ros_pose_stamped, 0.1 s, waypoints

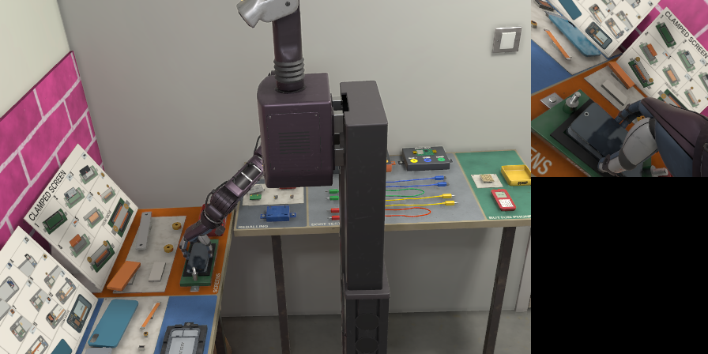R 358 -132 33, 0 0 -100, 100 1 0, 53, tips 13 3 105, 20 69 106, 5 68 106, -8 36 48, -18 35 43. Base. Camera 0 1174 1072, 9 -85 -51, -100 -6 -8
pose: {position: {x: 0.3578, y: -0.1322, z: 0.0327}, orientation: {x: -0.705, y: -0.710, z: -0.003, w: 0.000}}
gripper: {position: 0.0525}
thumb: {thumb_x: 0.0128, thumb_y: 0.0035, thumb_z: 0.1052}
index: {index_x: 0.0202, index_y: 0.0688, index_z: 0.1056}
middle: {middle_x: 0.0053, middle_y: 0.0684, middle_z: 0.1055}
ring: {ring_x: -0.0084, ring_y: 0.0358, ring_z: 0.0483}
little: {little_x: -0.0183, little_y: 0.0348, little_z: 0.0435}
base: {forward: 0.0000, left: 0.0000, turn_left: 0.000}

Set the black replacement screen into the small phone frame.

pose: {position: {x: 0.3578, y: -0.1325, z: 0.0295}, orientation: {x: -0.700, y: -0.714, z: -0.003, w: 0.000}}
gripper: {position: 0.0387}
thumb: {thumb_x: 0.0128, thumb_y: 0.0095, thumb_z: 0.1052}
index: {index_x: 0.0200, index_y: 0.0662, index_z: 0.1053}
middle: {middle_x: 0.0053, middle_y: 0.0654, middle_z: 0.1055}
ring: {ring_x: -0.0087, ring_y: 0.0342, ring_z: 0.0492}
little: {little_x: -0.0178, little_y: 0.0339, little_z: 0.0442}
base: {forward: 0.0005, left: 0.0001, turn_left: 0.000}
